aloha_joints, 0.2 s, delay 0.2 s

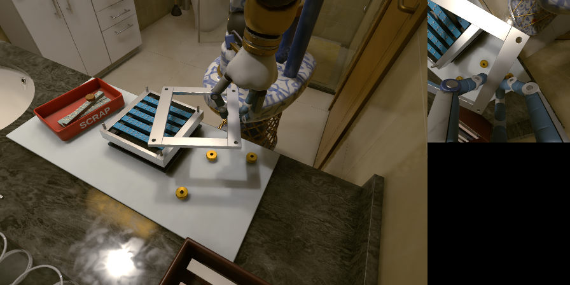R joints -27 9 12 103 -8 67 -84, 399 230 134, 8 -5 -100, -58 81 -9, 13, tips 0 -31 146, 7 4 142, -2 4 144. Torso joints 400. Camera 722 414 481, -51 -39 -77, -65 76 4
[-0.463, 0.150, 0.210, 1.795, -0.132, 1.170, -1.469, 0.09, 0.000, -0.031, 0.146, 0.007, 0.004, 0.142, -0.002, 0.004, 0.144, 0.400]

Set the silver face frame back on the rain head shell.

[-0.378, 0.186, 0.122, 1.749, -0.142, 1.179, -1.358, 0.25, 0.000, 0.008, 0.123, -0.027, -0.016, 0.105, 0.034, -0.019, 0.099, 0.400]
